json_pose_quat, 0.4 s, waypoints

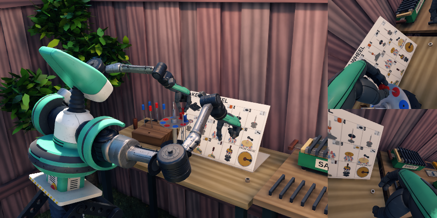R 541 -393 242, 5 16 -99, 94 -34 0, 45, tips 15 17 124, 24 76 125, 7 77 125, -10 40 66, -21 39 60. L 558 -120 288, -1 2 -100, -92 38 2, 7, tips 14 -35 125, 21 -55 126, 4 -59 126, -10 -40 66, -21 -39 60. Base. Camera -529 -1230 888, 61 70 -36, 74 -67 -5
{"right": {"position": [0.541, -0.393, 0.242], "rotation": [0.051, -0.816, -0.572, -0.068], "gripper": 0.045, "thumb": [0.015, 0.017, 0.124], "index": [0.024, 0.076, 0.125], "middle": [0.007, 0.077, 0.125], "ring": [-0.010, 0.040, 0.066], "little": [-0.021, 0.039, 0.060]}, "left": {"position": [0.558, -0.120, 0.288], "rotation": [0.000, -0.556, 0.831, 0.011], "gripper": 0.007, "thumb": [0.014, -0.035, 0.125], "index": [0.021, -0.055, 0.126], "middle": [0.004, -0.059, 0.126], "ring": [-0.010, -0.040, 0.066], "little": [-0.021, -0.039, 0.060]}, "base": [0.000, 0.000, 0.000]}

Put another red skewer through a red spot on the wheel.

{"right": {"position": [0.541, -0.393, 0.241], "thumb": [0.015, 0.016, 0.124], "index": [0.024, 0.076, 0.126]}, "left": {"position": [0.558, -0.120, 0.256], "gripper": 0.000, "thumb": [0.015, -0.044, 0.123], "index": [0.022, -0.050, 0.124], "middle": [0.004, -0.055, 0.126], "ring": [-0.009, -0.040, 0.066]}}
